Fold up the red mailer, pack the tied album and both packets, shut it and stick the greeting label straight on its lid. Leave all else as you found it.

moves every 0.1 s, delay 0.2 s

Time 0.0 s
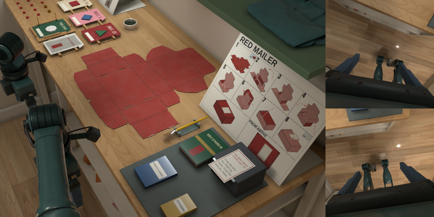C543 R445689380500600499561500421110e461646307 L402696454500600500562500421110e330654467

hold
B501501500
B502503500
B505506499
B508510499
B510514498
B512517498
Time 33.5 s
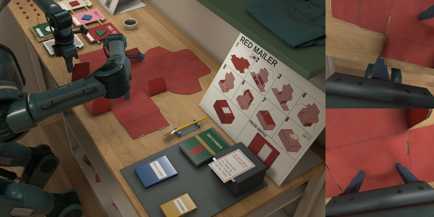C543 R460743528501600500551500414089e467670455 L415727542500600500551500414000e363662595

L523494513e505496496
Re500502501 L523498513
L524504514
L525509515
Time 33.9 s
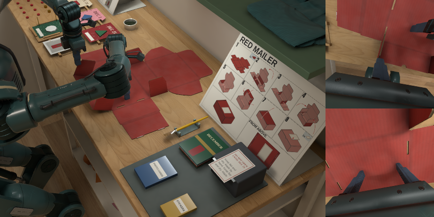C543 R460743529501600501551500414089e466670456 L423722547500600500551500414000e365660594

L524514515
L523518515
L520520513
L517521512
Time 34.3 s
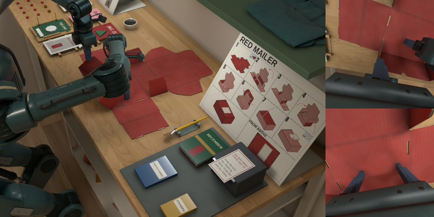C543 R460743529501600501551500414089e466669456 L433722552501600500552499414000e369662592

L510519508
hold
L496506500
L493495499
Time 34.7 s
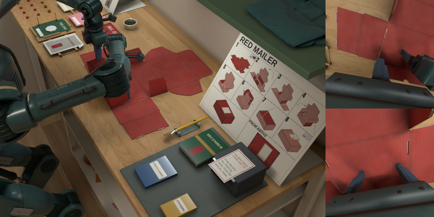C543 R460743529501600501551500414089e466669456 L440724556502600501552500414000e372664591

L493486498
L499480501
L516484513502500497500e502491496
L534492527503500494500e509496493
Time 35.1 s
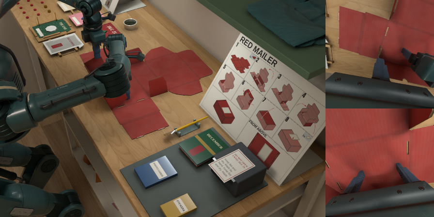C543 R460743529501600500551500414089e466669455 L437720556500600500551500414000e371662591

L545498533504500493500e514502491
L548501532504500492500e518506489
L549504528505500492500e523507485
L551506526505500492500
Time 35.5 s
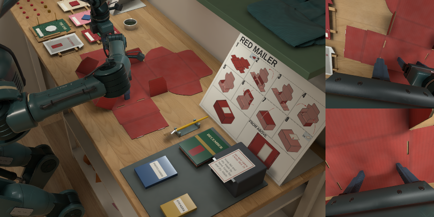C543 R460743529501600500551500414089e466669455 L451716567508600505551500414000e376662587

L552506525504500493500
L550509524502500495500
L541521516501500497500
L530534508
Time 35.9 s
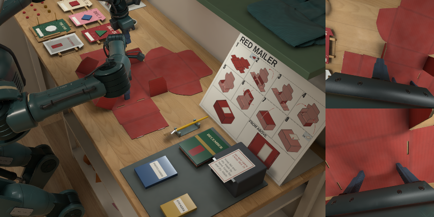C543 R460743529501600500551500414089e466669455 L471718578518598511552500414000e389667578

L515539502499500502500
L503536499497500505500
L499523499498500505500
L500510500
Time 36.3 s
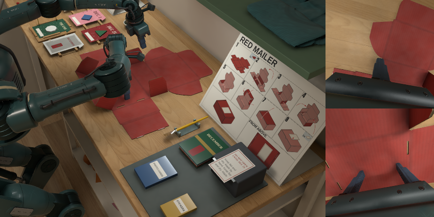C543 R460743529501600500551500414089e466669456 L481731581516598510552500414000e398677568

L500504499
hold
hold
L501502496499503500500
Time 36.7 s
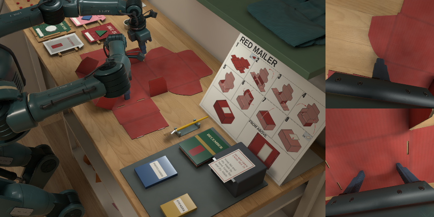C543 R460743528501600500551500414089e466669456 L481734581514599509552501414000e399678567

L501500493499506501500
L498495493498505502500
L494489493498502504500
L490486494497500505500
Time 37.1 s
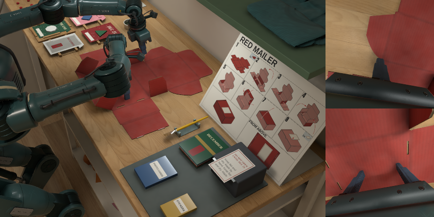C543 R460743528500600500551500414089e466669455 L481734580513599508548500412000e399678566

L488484493497500506500
L485486492497500507500
L483488490497501507500
L480492490497501506500
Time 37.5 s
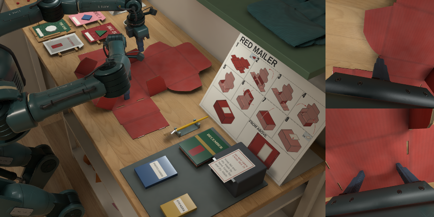C543 R460743528500600500552500414089e466669456 L477728578507600504547500412000e398674567

L478494490497500505500
L478497489498500504500
L477502488
L476507488
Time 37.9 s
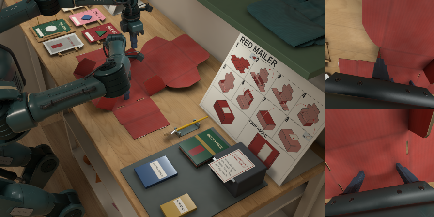C543 R460743528500600500552500415089e466669456 L470722574502600501547500412000e393670574

L474512488
L474515488e481498519
L475518489
L477518491
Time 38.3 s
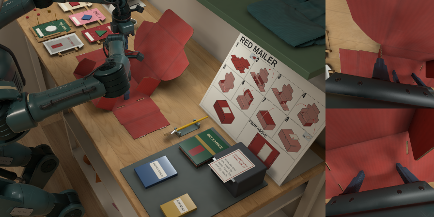C543 R460743528500600500552500415089e466669456 L460722568502600500547499412000e385668582

L480519493
L487518497
L494516500
hold
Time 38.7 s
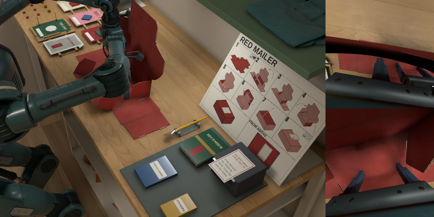C543 R460743528500600500552500415089e466669456 L452724563502600500546499411000e380667587

hold
hold
R503498496500501501476
R505486493
R505474493500500500500
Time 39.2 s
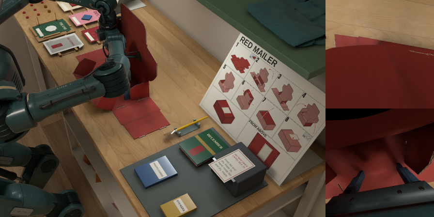C543 R460743528500600500552500415089e467669455 L451725563501600499546499411000e379668587

R502468494500500500500
R503468494500501500500
R503469494500505500500
R502471491502521500500e497480486
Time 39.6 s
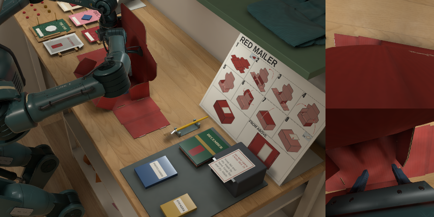C543 R461732525500600500551500414065e467663450 L451725563501600500546499411000e379668587

R500472487503539500500
R498475482504548500500
R497479478504549500500
R494484476504550499500e494480471
